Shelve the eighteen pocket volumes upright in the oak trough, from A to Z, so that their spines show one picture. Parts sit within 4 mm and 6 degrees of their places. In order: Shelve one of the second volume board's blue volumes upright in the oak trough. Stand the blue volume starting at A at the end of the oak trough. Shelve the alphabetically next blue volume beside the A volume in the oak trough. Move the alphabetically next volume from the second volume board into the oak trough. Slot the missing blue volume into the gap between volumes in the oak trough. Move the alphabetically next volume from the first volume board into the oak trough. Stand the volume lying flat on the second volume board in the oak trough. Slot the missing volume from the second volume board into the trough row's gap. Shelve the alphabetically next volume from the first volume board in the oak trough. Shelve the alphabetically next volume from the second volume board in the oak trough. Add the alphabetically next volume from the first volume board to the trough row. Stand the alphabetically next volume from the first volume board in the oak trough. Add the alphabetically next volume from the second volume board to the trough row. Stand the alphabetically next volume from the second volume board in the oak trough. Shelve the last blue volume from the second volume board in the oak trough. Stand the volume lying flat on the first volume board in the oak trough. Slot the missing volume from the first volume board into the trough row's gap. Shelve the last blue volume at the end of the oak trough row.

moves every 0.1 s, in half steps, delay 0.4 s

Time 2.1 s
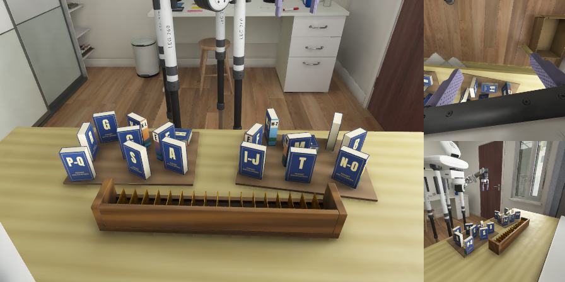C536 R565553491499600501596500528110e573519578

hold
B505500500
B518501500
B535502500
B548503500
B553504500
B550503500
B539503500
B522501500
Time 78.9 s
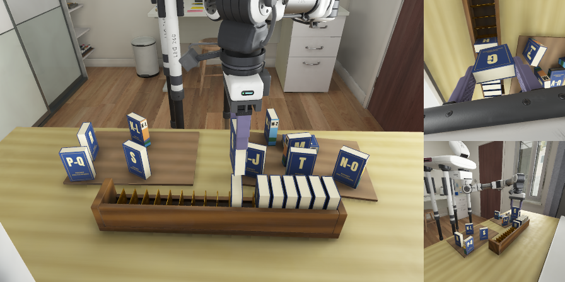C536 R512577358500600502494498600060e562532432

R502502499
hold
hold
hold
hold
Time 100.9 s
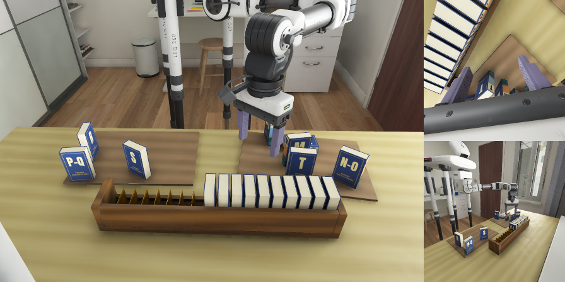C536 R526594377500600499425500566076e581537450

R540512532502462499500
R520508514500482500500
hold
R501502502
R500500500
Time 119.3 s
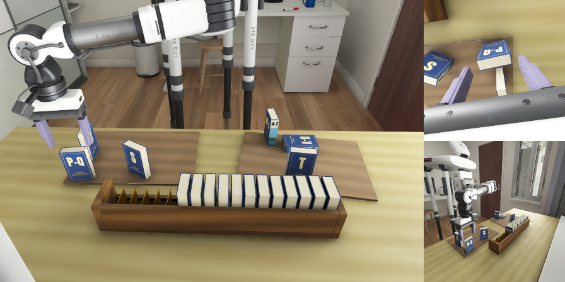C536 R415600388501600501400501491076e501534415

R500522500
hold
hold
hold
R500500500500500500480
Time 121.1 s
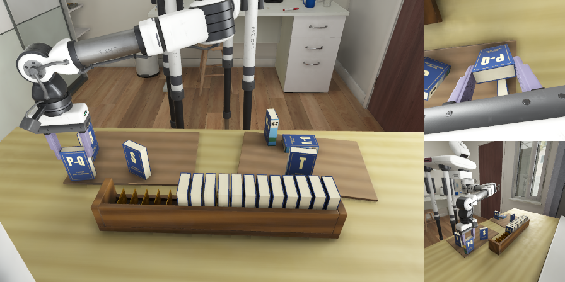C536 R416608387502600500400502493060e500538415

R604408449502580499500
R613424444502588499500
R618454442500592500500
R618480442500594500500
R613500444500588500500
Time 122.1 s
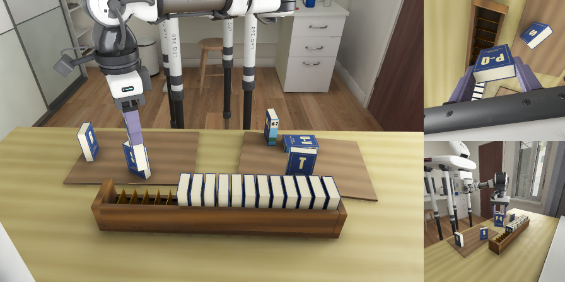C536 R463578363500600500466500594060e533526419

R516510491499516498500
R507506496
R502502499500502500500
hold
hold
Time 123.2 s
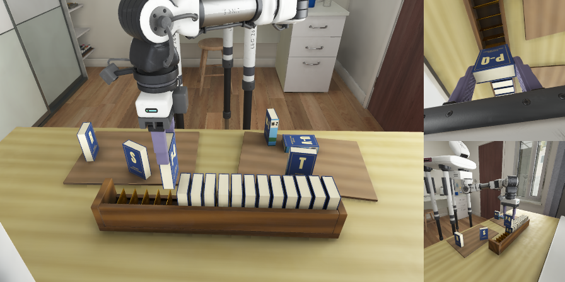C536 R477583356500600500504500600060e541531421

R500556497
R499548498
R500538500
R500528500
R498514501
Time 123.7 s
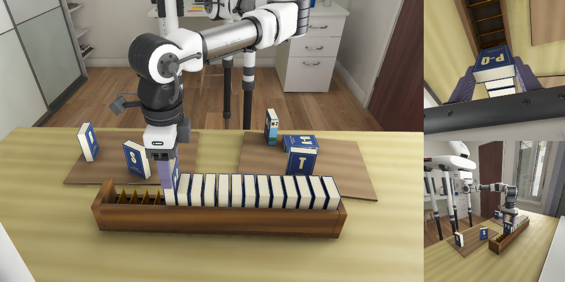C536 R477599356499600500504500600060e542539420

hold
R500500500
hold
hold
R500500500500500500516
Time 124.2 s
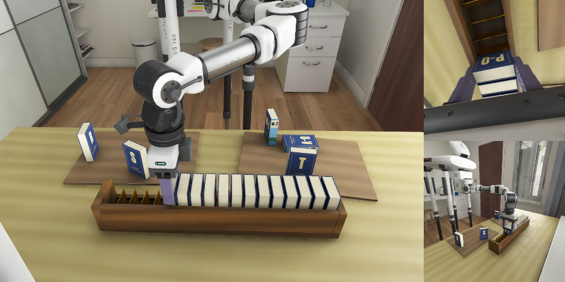C536 R477608356499600500504500600060e542543420

hold
hold
hold
hold
hold
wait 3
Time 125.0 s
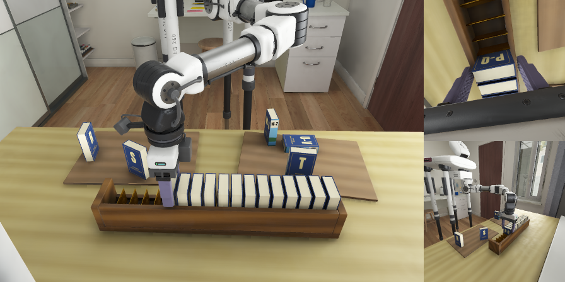C536 R477608356499600500505500600076e542543420

hold
R500486500
R497468503
R488442513
R471428527
R442440549500498500500
R418468570502494499500
R399490585502494499500
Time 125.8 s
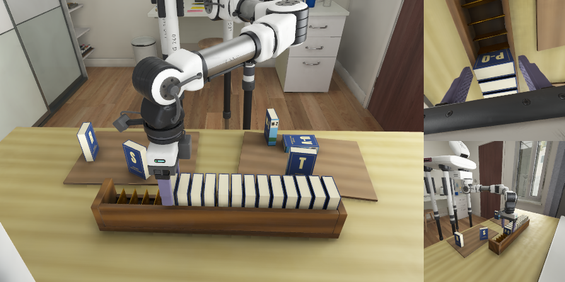C536 R477605356499600500504500600076e542542420

R393498590500494500500
R390500593500494500500
R390502593500494500500
R390504593502494499500
R390508593503494500500
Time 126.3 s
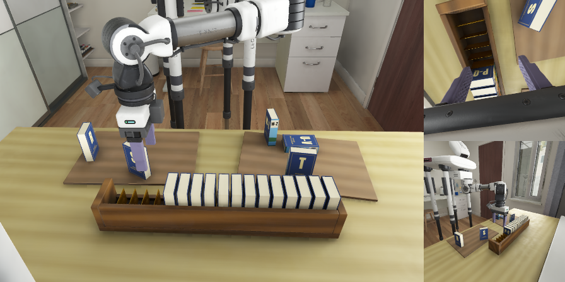C536 R462594370500600500502500600076e538535419

R392516592501494502500
R396522588500494500500
R410526576500494500500
R428524561
R456518537
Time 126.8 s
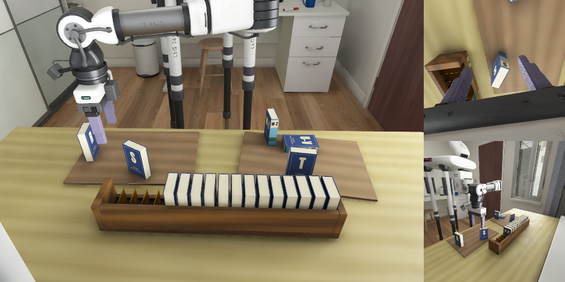C536 R434594393501600500496500600076e522533416

R477508519500498500500
R492502506
hold
hold
R500500500
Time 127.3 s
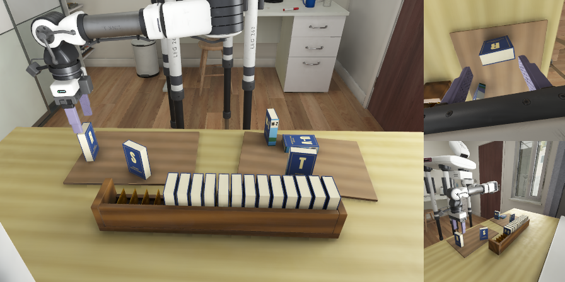C536 R414600411501600500492500600076e505535414

hold
R500512500
R498534501
R498548501
R500546500
R500532500
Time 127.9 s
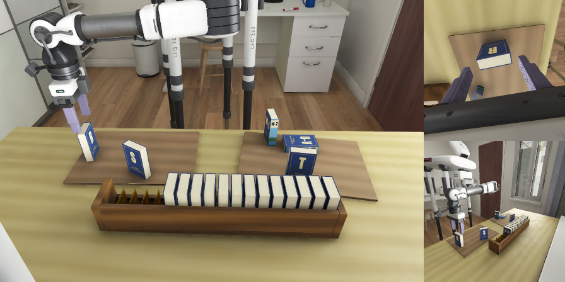C536 R413600411501600500491500600076e504535415

R500516500
hold
hold
R500500500501500502480
hold
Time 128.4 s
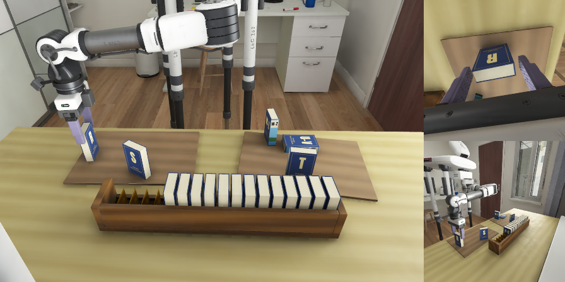C536 R413610412501600500492500600076e503540414

hold
hold
R500500500500500500493
hold
hold
hold
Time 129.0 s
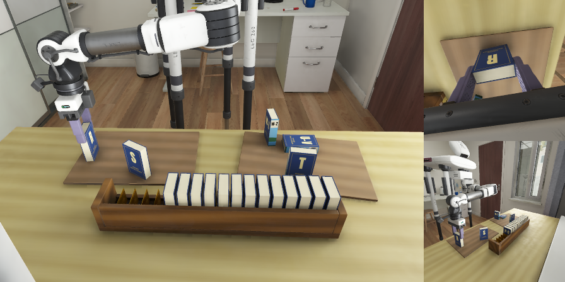C536 R413610412500600501491499600060e503540414

R506488495
R517472486
R537440466500502500500
R555414448500504500500
R569396433500506500500
R576398428
R582406423500504500500
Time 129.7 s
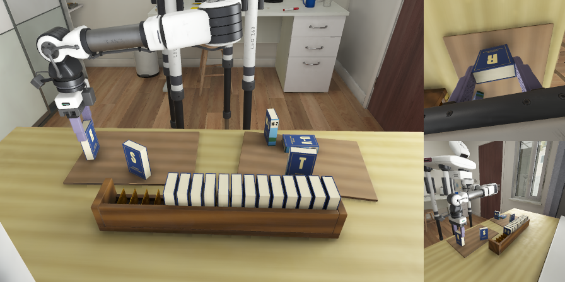C536 R415606410500600501492499600060e505539414

R588420418499506498500
R594448413499508498500
R598476409500506500500
R600494408500506500500
R597500410500506500500
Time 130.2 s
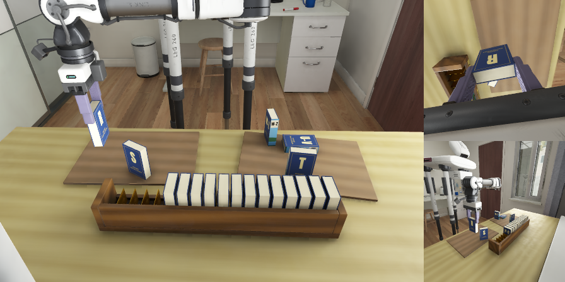C536 R433582392500600501496499600060e519528416

R586504419499506498500
R576508428499504498500
R560514444499504498500
R548518457
R532518470500502500500
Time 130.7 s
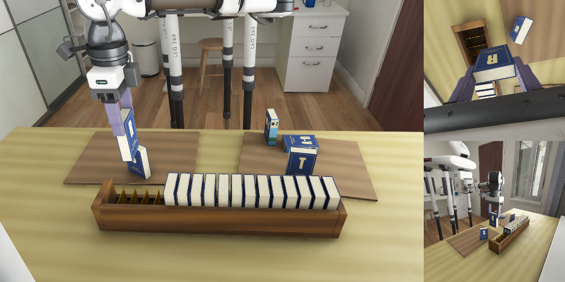C536 R457577370499600501502499600060e532526419

R520514480
R509508489
R505504496
hold
R500500500
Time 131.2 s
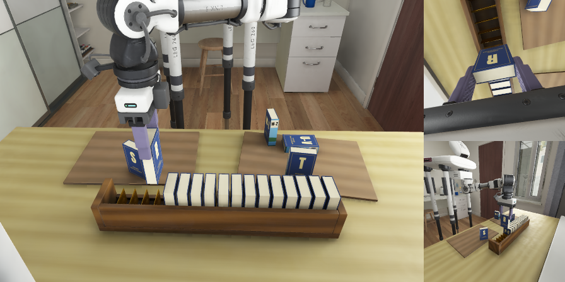C536 R470581358500600501505499600060e536529419

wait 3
R500518500
R499540498500502500500
R499560498
R499566498
R500566500
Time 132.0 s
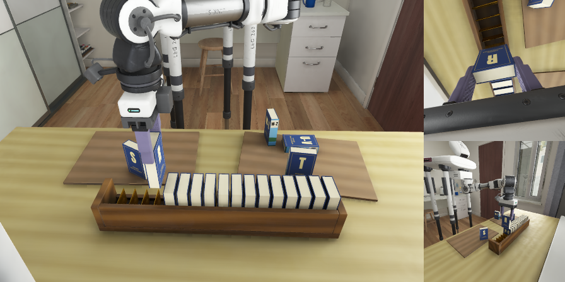C536 R471582357500600501505499600060e536530419

R500562497
R500556497
R500550497
R500538500
R500528500
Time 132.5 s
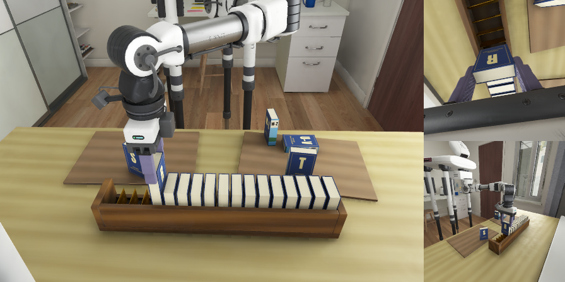C536 R470596357500600501505499600060e537537419

R500514500
hold
hold
R500500500500500500516
hold
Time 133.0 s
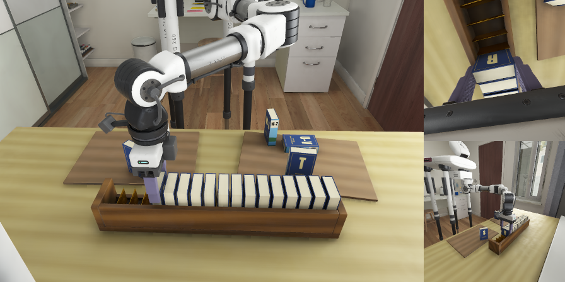C536 R470607356500600501505499600060e537542418

hold
hold
hold
hold
hold
hold
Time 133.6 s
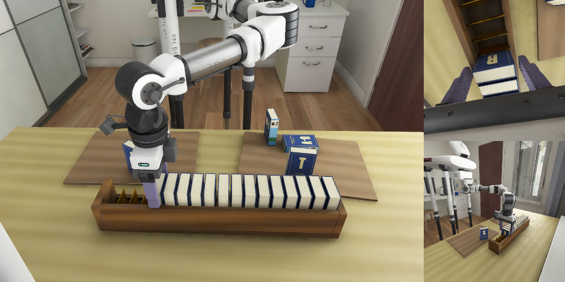C536 R470608356500600501505499600076e536542418

R500484500
R500466503500498500500
R495450510500492500500
R487450522500482500500
R469468553500456500500
R452488583500426500500
R439504607500408500500
R434508614500400500500
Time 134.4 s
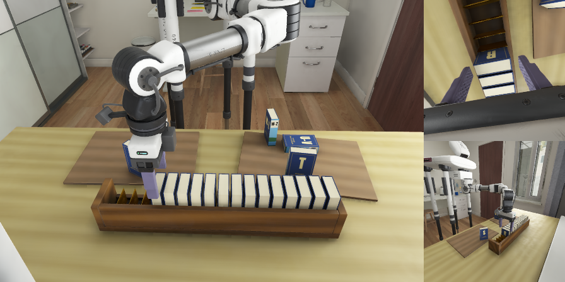C536 R470601357500600501502499600076e537540418

R439510604500408500500
R449510588500420500500
R465508561501446502500
R480504532501470502500
R493502511
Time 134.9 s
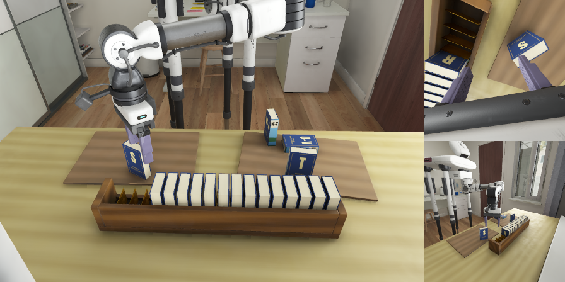C536 R457599380500600500438501579076e539535420

R498502504502496499500
hold
hold
hold
R500520497
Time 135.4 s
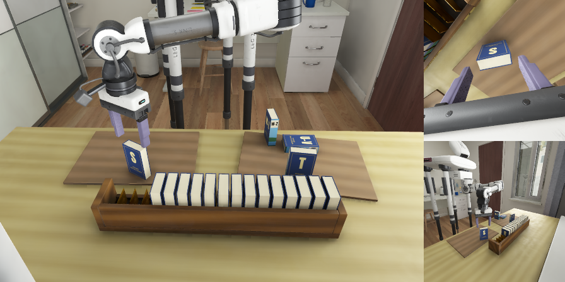C536 R451600391500600500416500554076e537533419

R500540497500502500500
R500550497
R499540498
R500522500
hold
hold
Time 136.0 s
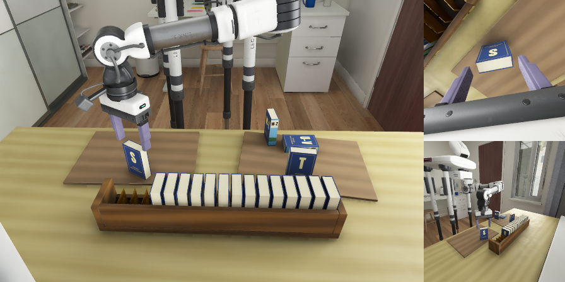C536 R451604391501600500416501554076e536535419

R500500500500500500480
hold
hold
hold
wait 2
R500500500500500500493
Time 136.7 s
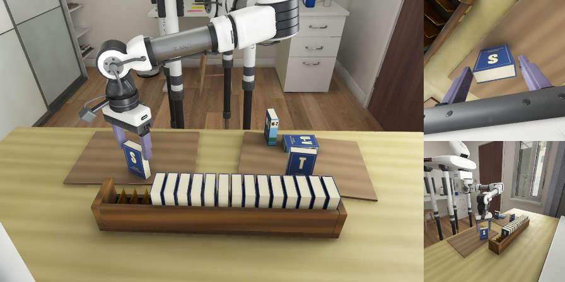C536 R451609391501600500416501555076e536538418

hold
hold
R504490492500508500500
R507476481500518500500
R518444456500536500500
R527416436500554500500
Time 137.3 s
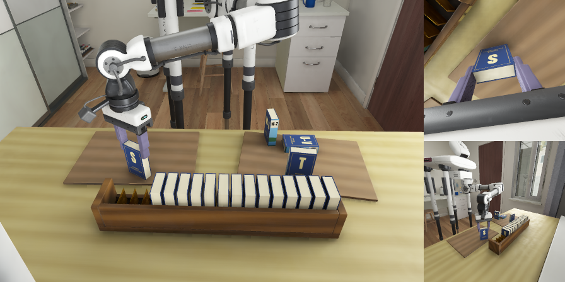C536 R451609391501600500416501555060e536538418

R533396422501568502500
R534396419501574502500
R532410418500576500500
R531432419500572500500
R527462430498562501500
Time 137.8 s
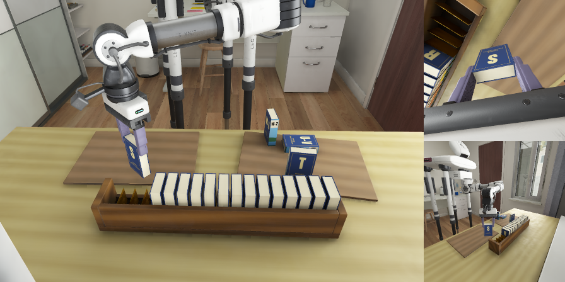C536 R455597381501600500435500576060e537534419

R523486444498550501500
R517506462499538498500
R511512475499524498500
R504512486500512500500
R502506493498506501500
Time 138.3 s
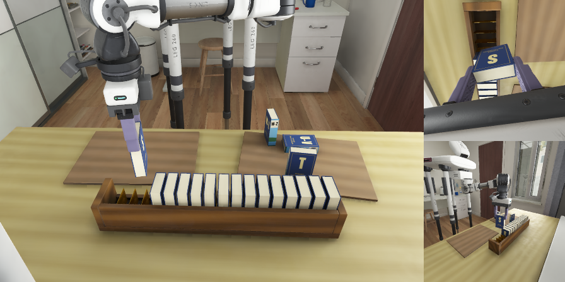C536 R462580362499600501489499599060e533528419

hold
hold
hold
R498518501
R497540503500500497500
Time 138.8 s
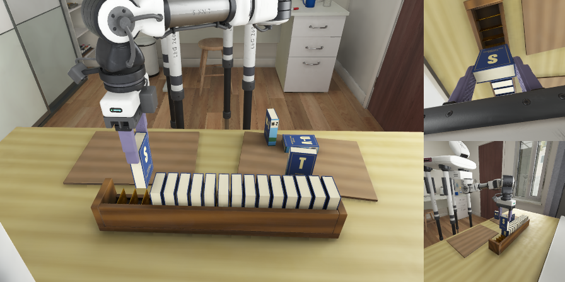C536 R464582357499600501505499600060e531530418

R498560501
R497566500
R502566499
R500562497
R500556497
R499550498
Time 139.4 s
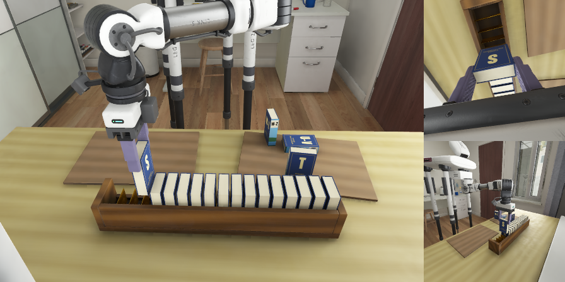C536 R464588357501600501505499600060e531533417

R500538500
R501528502
R501514502
hold
hold
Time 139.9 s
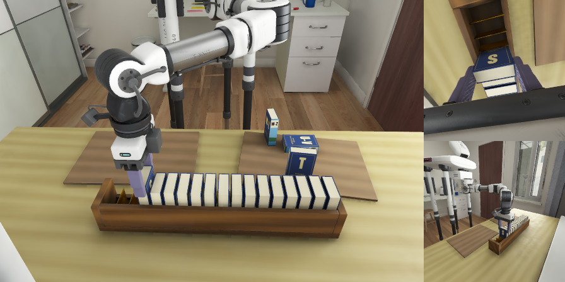C536 R464604357501600501505499600060e531540417

R500502500500498500516
hold
hold
hold
hold
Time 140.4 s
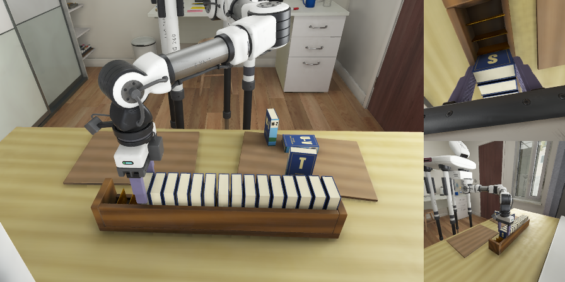C536 R464607357501600500505500600060e532542417

hold
hold
hold
R500486500
R500470500
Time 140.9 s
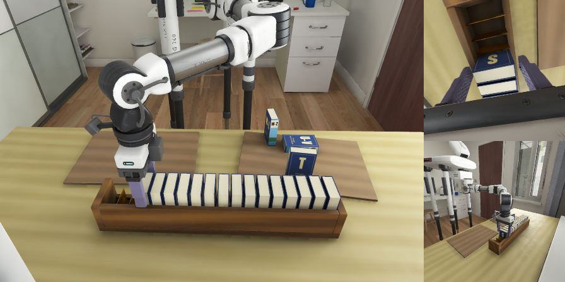C536 R464608357501600500504500600076e532542417

R504454502500498500500
R512452508500490497500
R534468521502470493500
R558486535502448487500
R585500548506426482500
R602500558509412479500
R608500563512404480500
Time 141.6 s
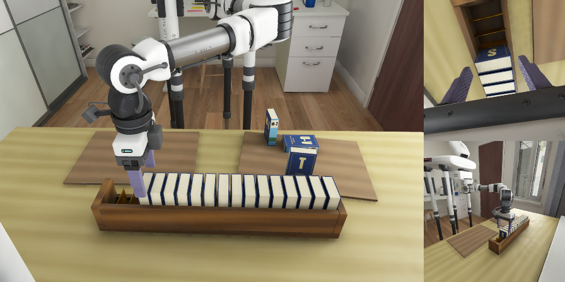C536 R465600357501600500502500600076e533538417

R611500566516402481500
R614502566520402483500
R615502565522400486500
R612500565525400489500
R612500565526400494500
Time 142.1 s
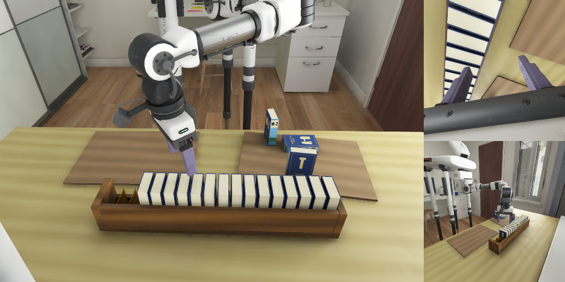C536 R485598369513599510442499582076e547533423

R612500565526402499500
R614500566527402504500
R614502566525402508500
R612506565523404509500
R610516564520406514500
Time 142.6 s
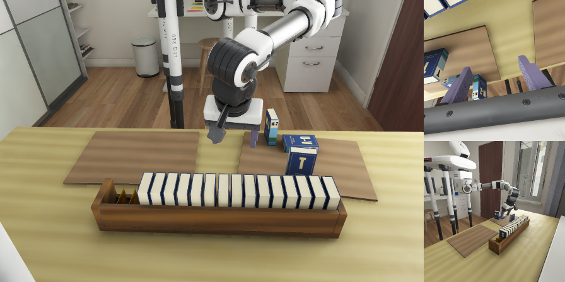C536 R514598385503593537400500509076e566532436

R605530563517408517500
R603548560514410517500
R596560555511416517500
R583564548507428518500
R566558541503444513500
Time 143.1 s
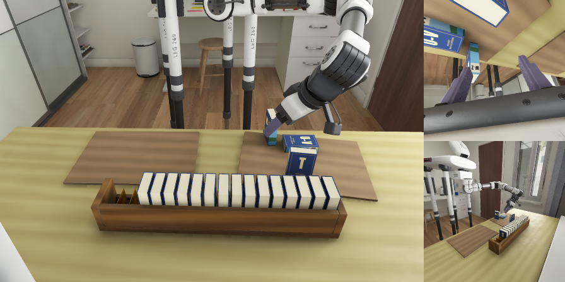C536 R542599402462583541427500431076e589536464

R543540526502464509500
R523522515501480504500
R508510504
hold
hold
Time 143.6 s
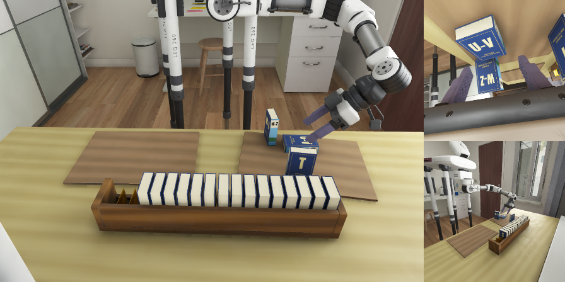C536 R564613414431572510486501401076e599547496

hold
R500518500
R500538500500502500500
R500544500
R500536500
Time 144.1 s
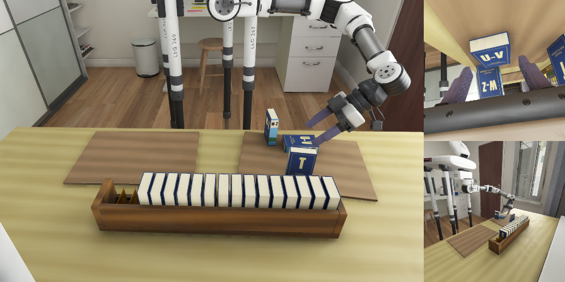C536 R567616416429571505495502400076e599550501

R500520500
hold
hold
hold
R500500500500500500480
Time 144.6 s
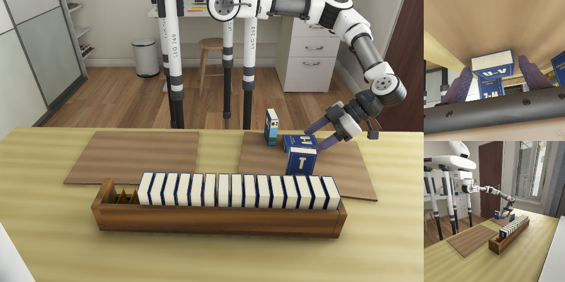C536 R567624416429570505494502400076e599554499

hold
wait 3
R500500500500500500493
hold
hold
R500488500
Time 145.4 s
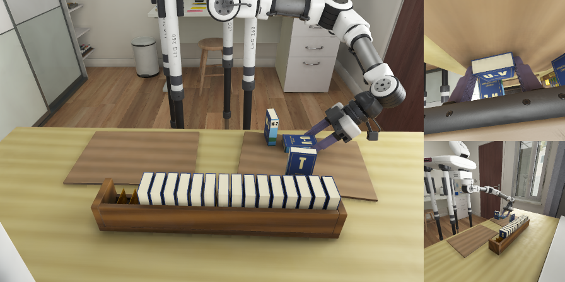C536 R567625416429571505494502400060e599554499

R500470500
R500432500
R500398500
R496372498499502498500
R489366493499510496500
R465378477498528488500
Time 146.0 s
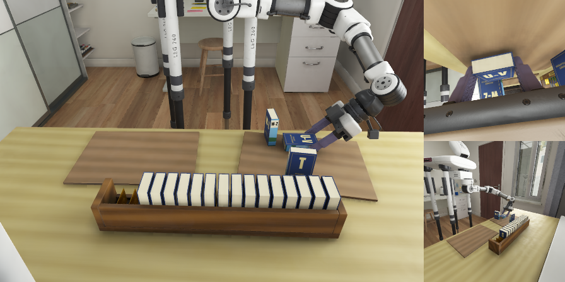C536 R567622416429571505495502400060e599553499

R438400458498548479500
R411436442491566468500
R395466432485578463500
R385486429477584464500
R381490430473586468500
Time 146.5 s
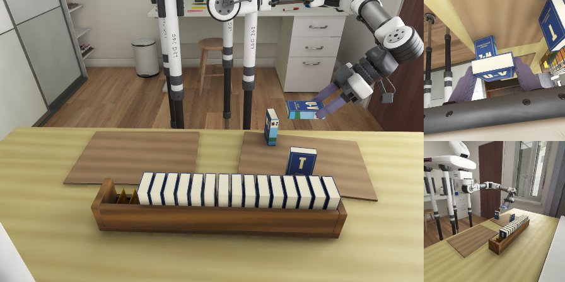C536 R565593414433574510487501401060e599536499

R378490433468586472500
R375490436462588474500
R372492438458590481500
R370492440454592489500
R370492442453592498500
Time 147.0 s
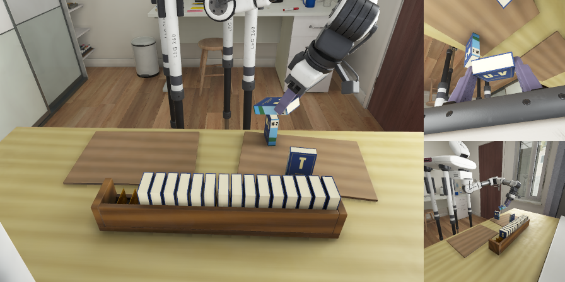C536 R539584398472591530428501430060e588522466

R373492445451594504500
R375492448453594513500
R378492449457594521500
R381494449461592528500
R386496449463592534500
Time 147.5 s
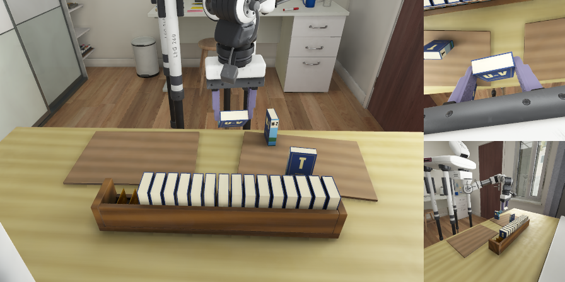C536 R507582383501600502400501502060e571517445

R395496450470590539500
R403496451475586539500
R416498453484576537500
R428500459490564535500
R443504467495552528500
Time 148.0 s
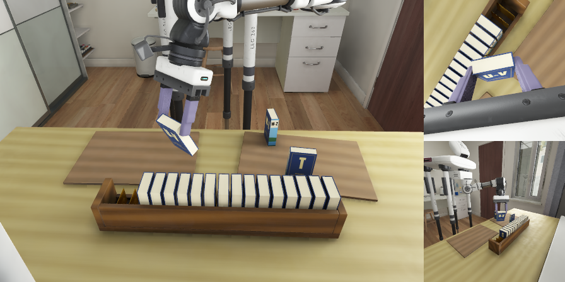C536 R476580371472593475434499575060e567529437

R458512475497540521500
R473530484499526514500
R484544490499516508500
R490542495
R497528497
